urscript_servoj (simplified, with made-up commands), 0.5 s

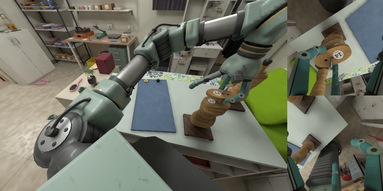R joints 128 28 -117 60 -101 124 -61, 572 -261 348, 0 0 -100, -70 -71 0, 131, tips 0 -112 126, 47 27 146, -47 27 146. L joints 104 13 -76 85 -129 137 146, 492 21 280, 1 -1 -100, -54 84 -2, 107, tips 0 112 126, 32 -16 147, -32 -18 147. Torso joints 304. Base. Head 43 45. Camera 86 55 542, 51 48 -71, 68 -73 0
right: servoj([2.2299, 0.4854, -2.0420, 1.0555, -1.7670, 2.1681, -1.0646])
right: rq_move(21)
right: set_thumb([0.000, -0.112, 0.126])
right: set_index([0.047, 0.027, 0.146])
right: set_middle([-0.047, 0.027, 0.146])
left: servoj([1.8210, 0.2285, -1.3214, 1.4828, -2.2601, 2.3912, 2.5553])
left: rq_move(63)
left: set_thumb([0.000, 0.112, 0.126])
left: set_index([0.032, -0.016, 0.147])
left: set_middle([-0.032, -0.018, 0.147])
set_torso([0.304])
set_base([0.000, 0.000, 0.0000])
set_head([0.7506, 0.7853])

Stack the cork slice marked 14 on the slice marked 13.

right: servoj([2.2297, 0.4850, -2.0422, 1.0545, -1.7671, 2.1682, -1.0652])
right: rq_move(20)
right: set_thumb([0.000, -0.111, 0.126])
left: servoj([1.7877, 0.2349, -1.3199, 1.5084, -2.2725, 2.3726, 2.5781])
left: rq_move(90)
left: set_index([0.011, -0.014, 0.142])
left: set_middle([-0.010, -0.015, 0.141])
